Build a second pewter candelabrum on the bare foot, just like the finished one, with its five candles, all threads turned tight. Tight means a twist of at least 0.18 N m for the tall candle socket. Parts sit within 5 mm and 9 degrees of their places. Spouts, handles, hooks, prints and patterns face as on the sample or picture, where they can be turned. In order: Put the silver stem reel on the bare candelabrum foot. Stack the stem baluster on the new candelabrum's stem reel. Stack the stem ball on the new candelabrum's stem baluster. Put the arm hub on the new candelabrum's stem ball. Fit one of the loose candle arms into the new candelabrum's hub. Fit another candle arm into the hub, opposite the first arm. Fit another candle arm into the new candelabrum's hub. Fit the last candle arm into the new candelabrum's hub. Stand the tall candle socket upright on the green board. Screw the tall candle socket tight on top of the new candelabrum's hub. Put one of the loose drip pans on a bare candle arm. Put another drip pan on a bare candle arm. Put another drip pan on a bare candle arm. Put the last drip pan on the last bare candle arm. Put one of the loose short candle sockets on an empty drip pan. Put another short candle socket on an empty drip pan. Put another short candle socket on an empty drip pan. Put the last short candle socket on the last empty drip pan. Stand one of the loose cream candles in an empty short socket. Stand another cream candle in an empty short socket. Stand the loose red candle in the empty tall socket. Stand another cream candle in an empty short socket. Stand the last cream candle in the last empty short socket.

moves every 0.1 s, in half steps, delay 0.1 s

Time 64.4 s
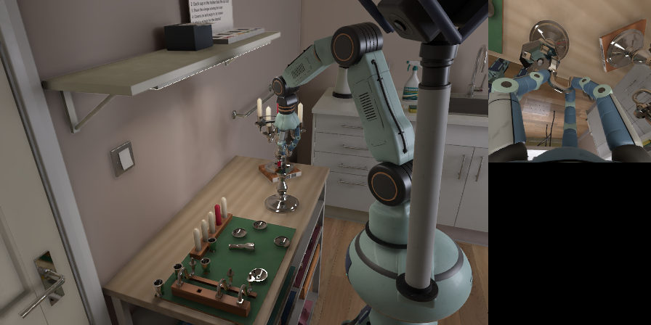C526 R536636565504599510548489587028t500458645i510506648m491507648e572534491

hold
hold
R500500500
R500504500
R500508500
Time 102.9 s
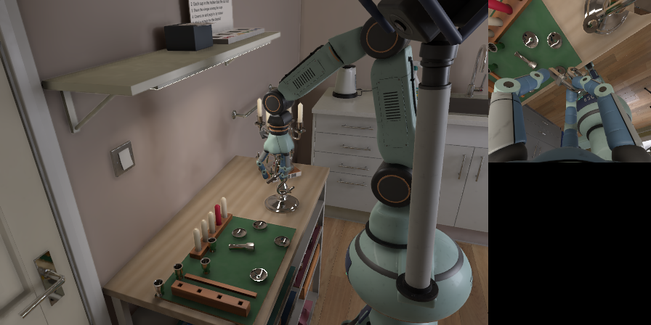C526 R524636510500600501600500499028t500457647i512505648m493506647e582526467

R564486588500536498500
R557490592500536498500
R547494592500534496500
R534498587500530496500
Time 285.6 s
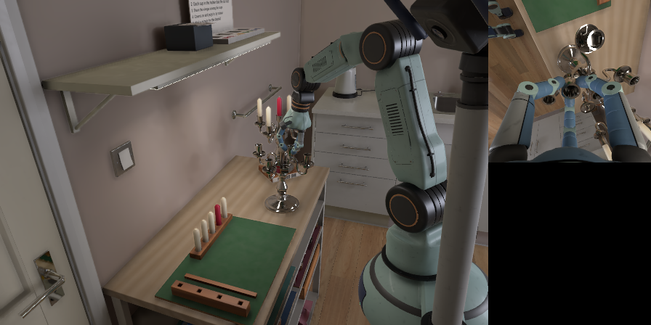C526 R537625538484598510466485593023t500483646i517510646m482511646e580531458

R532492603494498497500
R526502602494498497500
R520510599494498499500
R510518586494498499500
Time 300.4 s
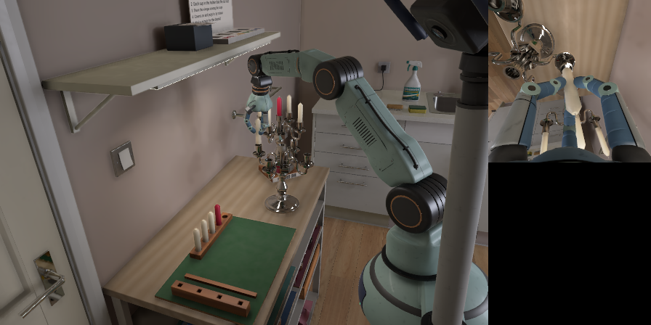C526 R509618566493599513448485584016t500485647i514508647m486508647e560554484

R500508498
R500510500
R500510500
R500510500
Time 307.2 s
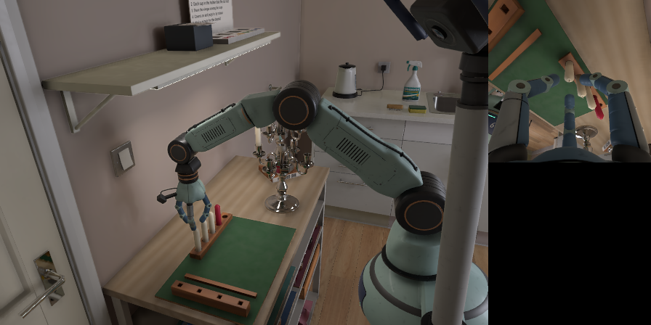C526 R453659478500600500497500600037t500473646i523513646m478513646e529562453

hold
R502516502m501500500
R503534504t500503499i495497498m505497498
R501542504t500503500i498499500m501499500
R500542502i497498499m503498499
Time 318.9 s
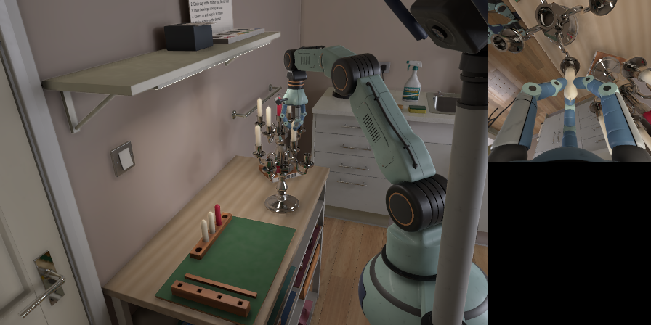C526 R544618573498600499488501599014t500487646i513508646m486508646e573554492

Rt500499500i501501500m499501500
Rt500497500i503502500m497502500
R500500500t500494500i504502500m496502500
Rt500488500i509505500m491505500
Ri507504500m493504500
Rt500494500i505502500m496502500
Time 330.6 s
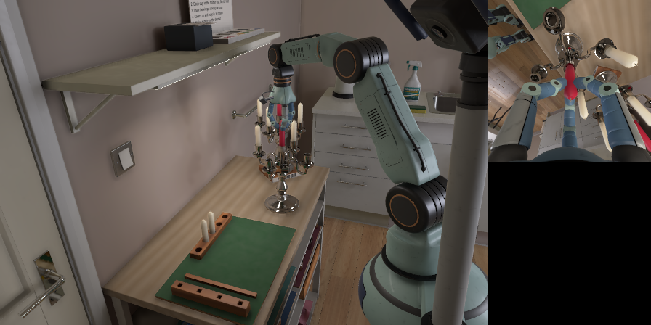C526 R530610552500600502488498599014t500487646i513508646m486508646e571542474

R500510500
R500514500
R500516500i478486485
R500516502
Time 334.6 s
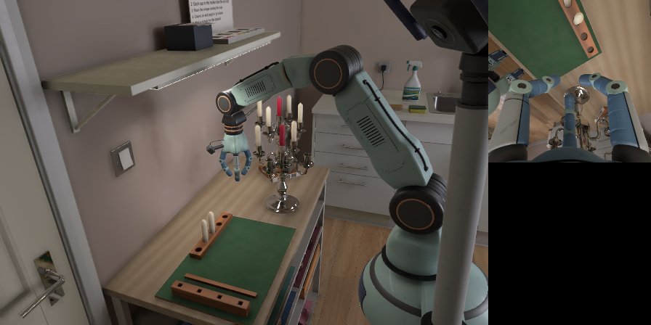C526 R486637510501600501493499600035t500475646i522513646m478513646e553544461

R424552448500502502500
R426554449498504502500
R430556449
R439552456500502500500
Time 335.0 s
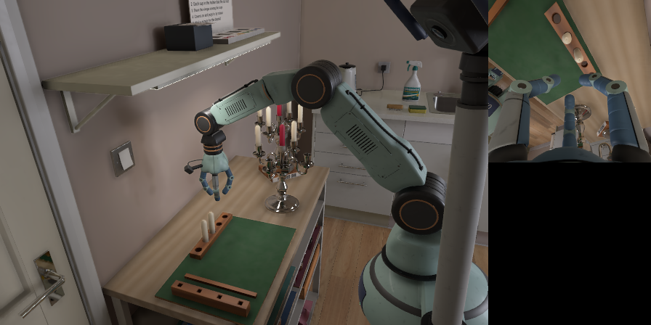C526 R469649498500600500496500600035t500475646i522513646m478513646e541552460

R450544464
R463536473
R476526483500502502500
R489514491
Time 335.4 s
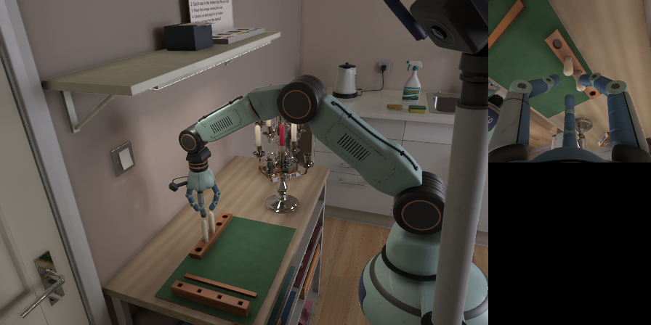C526 R459658491501600500496500600035t500475646i522513646m478513646e532560458

R496504498
hold
hold
R500518500i501500500m499500500
R500534498t500503499i497498499m504498499
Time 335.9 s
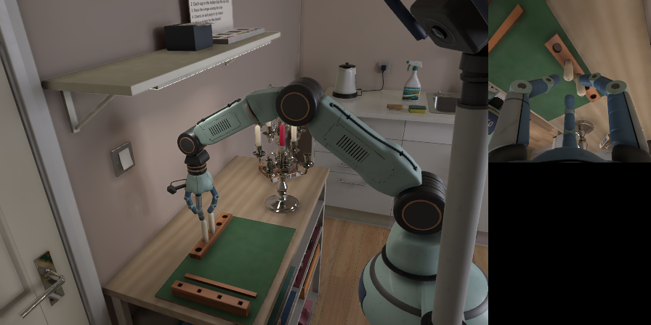C526 R458659490500600500497500600035t500475646i522513646m478513646e531562458

R500544498t500501500i499499500m502499500
R500544500t500502499i497498499m503498499
R500538500t500498501i502501501m499501501
R500528500t500502499i497498499m503498499
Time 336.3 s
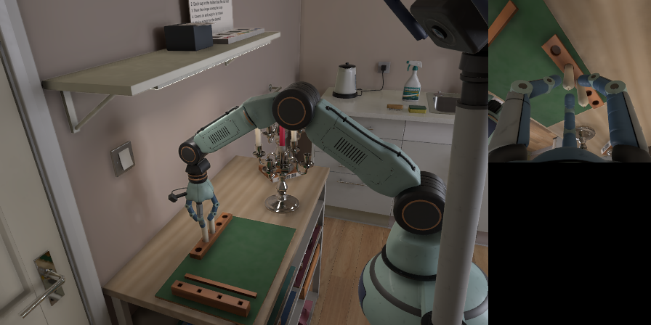C526 R458667490500600500497500600032t500476646i520512646m480512646e529565459

R500514500t500505499i494497498m506497498
Rt500499501i501501501m499500501
R500500500t500501500i499499500m502499500
Rt500497501i504502502m496502502
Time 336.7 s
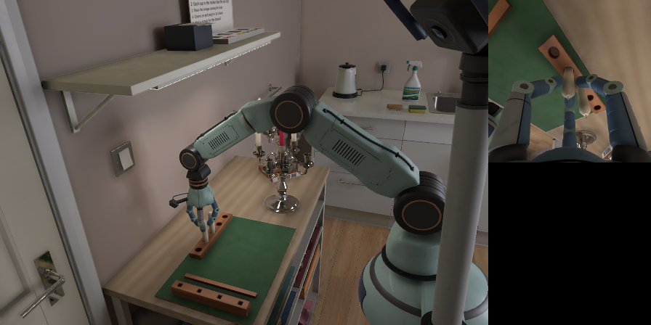C526 R458671490500600500497500600027t500478646i518511645m482510645e528567460

Rt500504501i498498501m503498501
hold
Rt500505500i496498500m504498500
Rt500506500i495498500m505497500
Rt500506500i495498500m505497500
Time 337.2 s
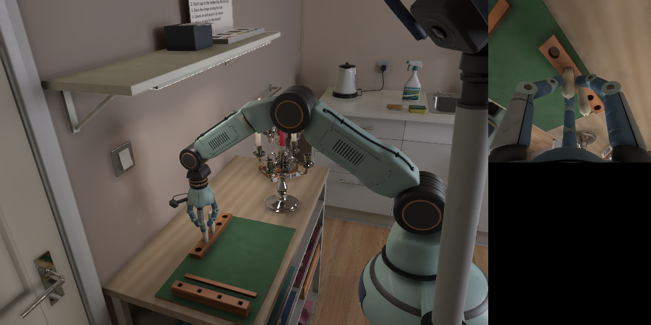C526 R458671490500600500497500600022t500481647i517510647m484509647e528567459

Rt500505500i496498500
Rt500502499i499499499m502499499
Rt500505497i495497497m506496496
Rt500507496i492495495m509494494
Rm509494495
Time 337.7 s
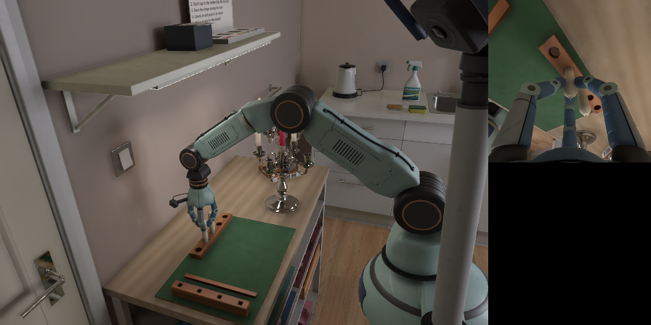C526 R458671490500600500497500600016t500485647i514508647m486508647e528567459

Rm508495496
hold
Rt500505498i494496497m507496497
Ri495497498m505496497
hold
Rm506496497
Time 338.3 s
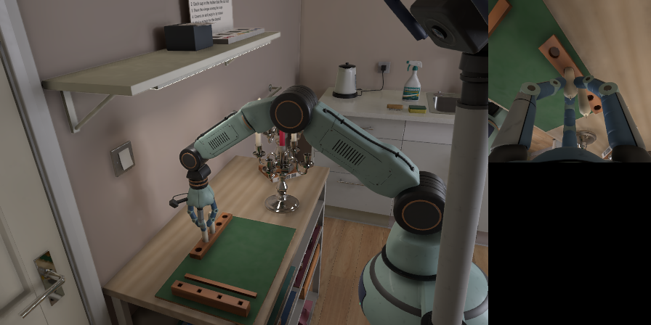C526 R458671490500600500497500600016t500485647i514508646m486508647e528567459

hold
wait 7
R500496500
R500488500
R500480500
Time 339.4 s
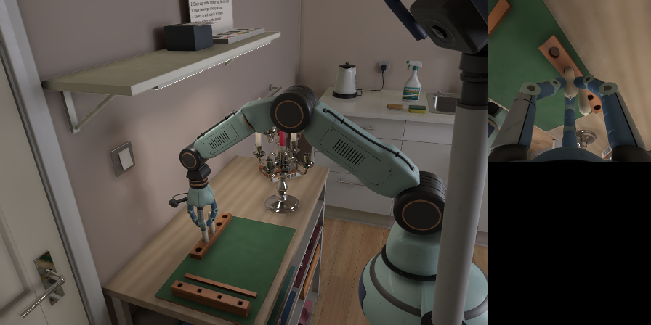C526 R458671490500600500497500600016t500485647i514508646m486508647e528566459

R500472500
R500466500
R502464500
R510462501
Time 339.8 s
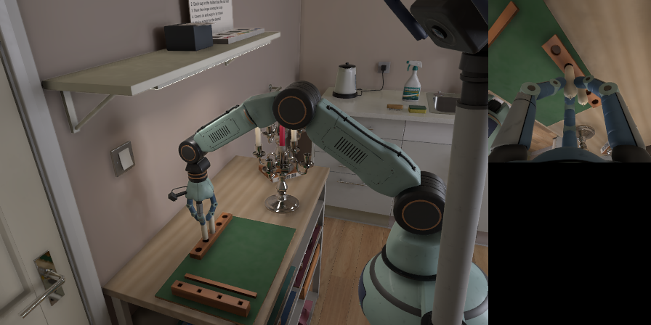C526 R458664490500600500497500600016t500485647i514508646m486508647e530564459

R521456507498500502500
R537448513
R550436518500500502500
R560428523500498502500
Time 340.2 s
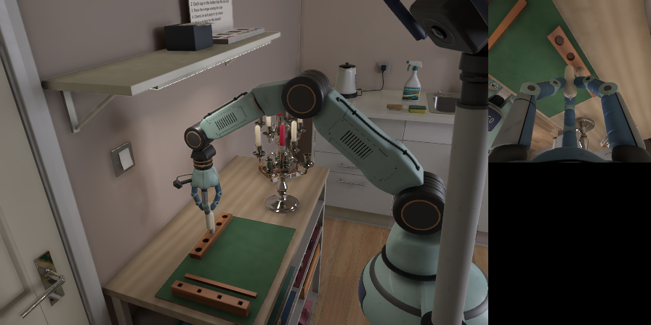C526 R464654492499600500497500600016t500485647i514508646m486508647e535557458

R565424528
R567426532498500500500
R566426536i493496497m507495497
R566428538t500506497i492496496
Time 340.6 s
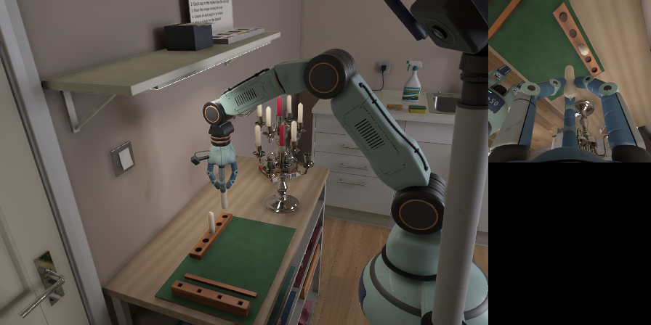C526 R478638499497600499497501600016t500485647i514508646m486508647e548545457

R565430542m508495496
R567432547502500498500
R566434550
R566438556502500496500
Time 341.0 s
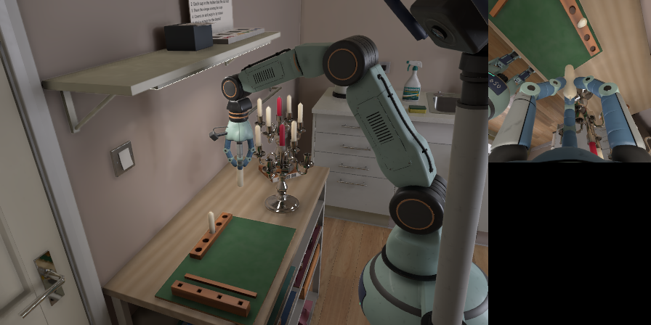C526 R493623508497600500496500600015t500485647i513508646m486508647e559538457

R565446560
R565454564501500494500
R565464564503500494500
R557480559503500494500
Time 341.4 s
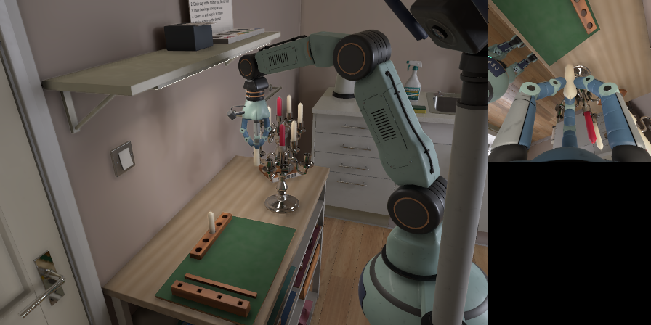C526 R507611522500600501496499600015t500485647i513508646m486508647e566536459

R548494550i494496497m507496497
R538502539502500496500t500505498i495497498m506496497
R527506525502500496500
R515504512
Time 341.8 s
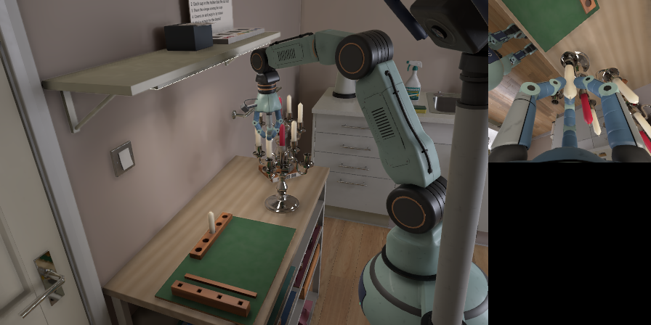C526 R517610532502600502496498600016t500485647i514508646m486508647e568536462

hold
hold
hold
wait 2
R496502498
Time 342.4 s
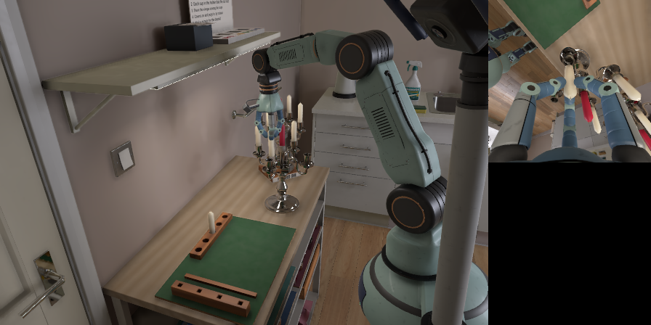C526 R518610533503600502496498600016t500485647i514508646m486508647e569537463

R495502495500500502500
R495502493500500504500
R495502493500500504500
R495506493500500504500
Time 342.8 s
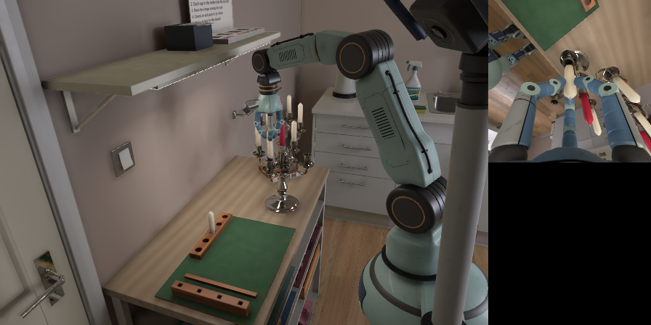C526 R517611532501600502496498600016t500485647i514508646m486508647e569536462

R497508496500500504500
R498508498500500504500
R498508498
R500510498
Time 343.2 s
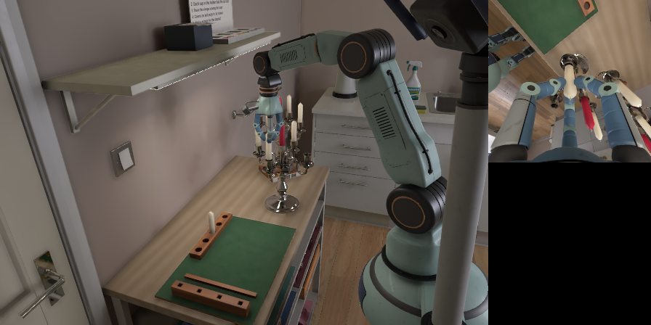C526 R516612531499600502496498600016t500485647i514508646m486508647e569536462

R500510500
R500510500
R500508500
R500500500i495496497
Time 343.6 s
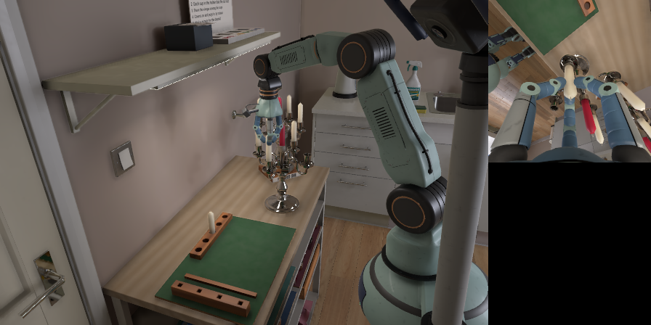C526 R516614530498600502496498600016t500485647i514508646m486508647e569536462

hold
hold
R500500500
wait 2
Ri494496497m507496497
Rt500509496i489493494m512493494
Rt500514493i483490490m517490489
R500504500m517490489
R500508500
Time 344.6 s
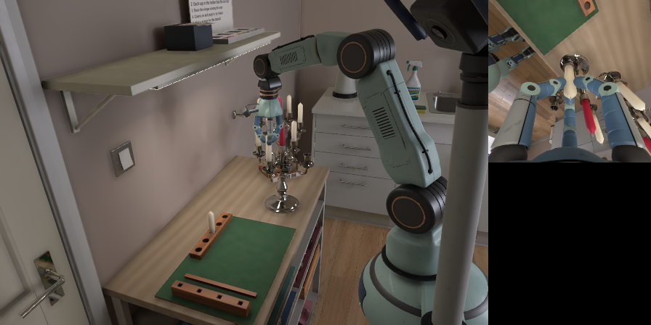C526 R516614531499600502496498600015t500485646i513508646m487508647e569536462

R500510500t500514493i483490489m518489489
R500512500t500516492i480488488m520488488
R500514500t500518491i478487486m522487486
R500516500t500519490i477487485m523486485
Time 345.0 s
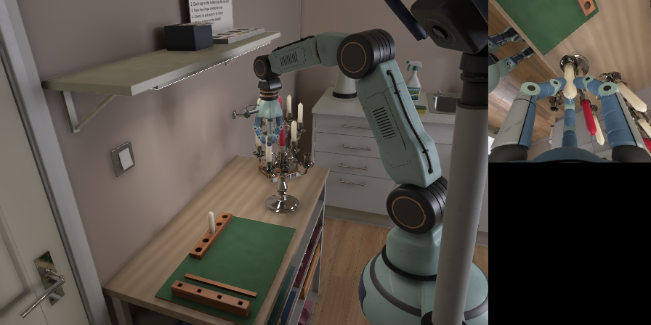C526 R516615530498600502496498600014t500486646i513508646m487507646e569536462

R500518502m523486484
R500518502
R500518500
R500518500
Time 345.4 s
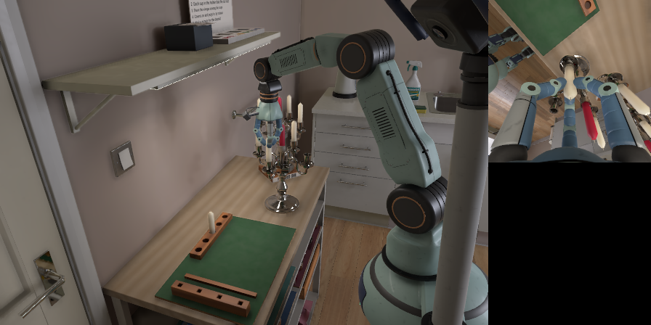C526 R516617531498600502496498600013t500486646i513508646m487507646e569536462

R500516500
R500516502
R500516502
R500500502
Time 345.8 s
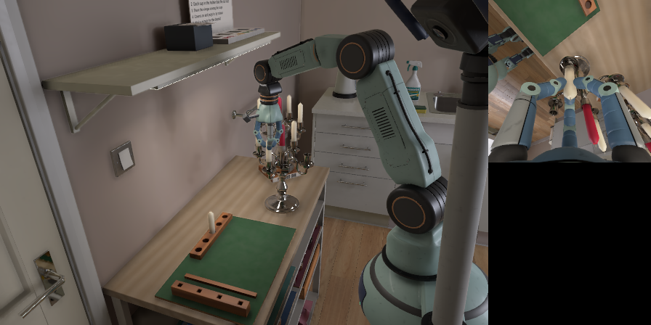C526 R516619530498600502496498600013t500486646i513508646m487507646e569536462

hold
hold
hold
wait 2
R500502500t500516492i481488488m520488488
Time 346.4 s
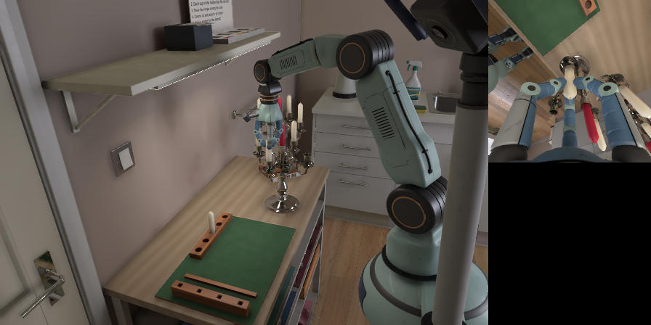C526 R516618531498600502496498600013t500486646i513508646m487507646e569536462

R500500500t500507497i491495496m509495496
Rt500499500i501500500m499500500
Rt500497500i502501500m498501500
Rt500496500i504502500m496502500
Rt500490500i509505500m492505500
Rm491505500
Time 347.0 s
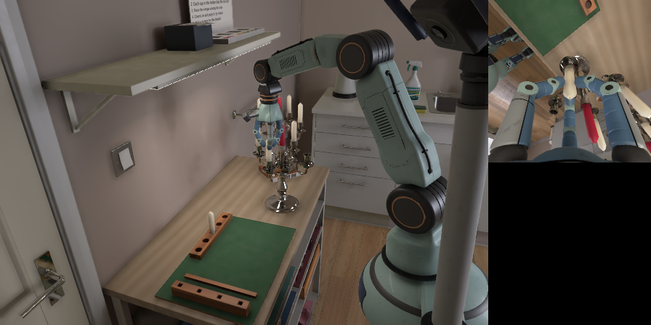C526 R516618531499600502496498600021t500482647i516509646m484509646e569536462

Ri505503500m494503500
hold
R491500505t500500499m501500500
R476500513t500501500m501500500
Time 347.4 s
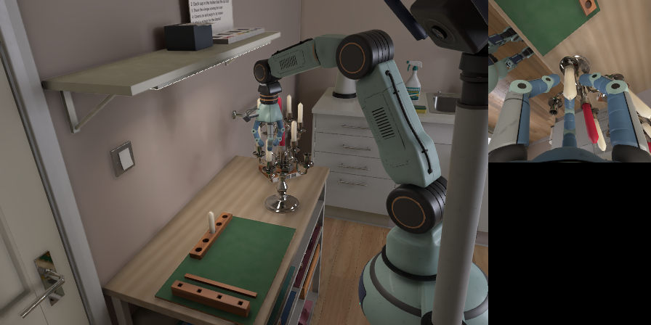C526 R516618531499600502496498600036t500474647i522513646m477513646e569536462

R461500519
R453502524
R448508514
R442520493500500502500
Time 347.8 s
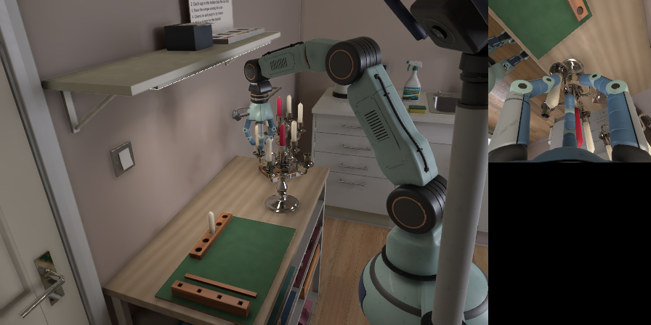C526 R507618535499600502496498600035t500475647i522513646m478513646e564540467

R437536472
R431548453
R428556443
R429560439500500502500
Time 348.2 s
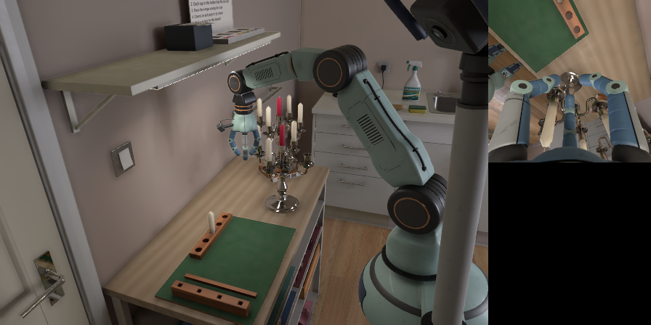C526 R493627527498600502496498600035t500475647i522513646m478513646e556545468

R429564439
R431564439
R433564441498500500500
R434568444
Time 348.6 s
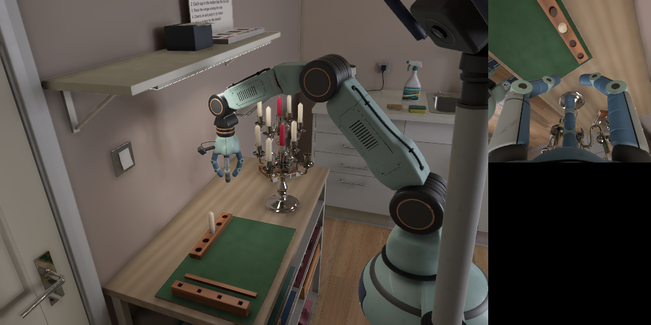C526 R478641514498600501496499600035t500475647i522513646m478513646e547550465

R440566450498500500500
R449562457498500498500
R461552469
R474542481
